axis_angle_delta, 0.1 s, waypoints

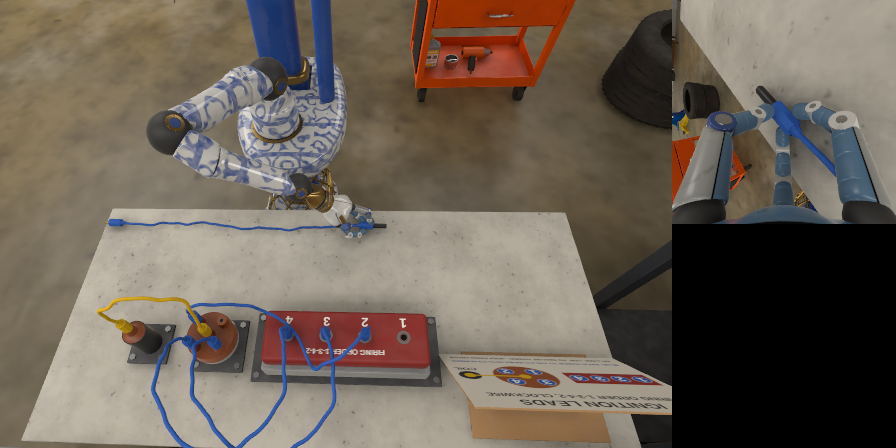R 349 270 18, 1 70 -71, -2 -71 -70, 24, tips 0 -22 147, 19 8 146, -17 8 146. Base. Camera 960 234 1014, -52 -4 -85, -2 100 -3

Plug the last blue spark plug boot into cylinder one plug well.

position: 0.0 0.0 -0.2; rotation: -0.36 -0.26 -0.90 0.7; gripper: 0.8; thumb: 0.0 0.5 -0.3; index: -1.1 -0.4 -0.3; middle: 1.1 -0.4 -0.4
base: 0.0 0.0 0.0
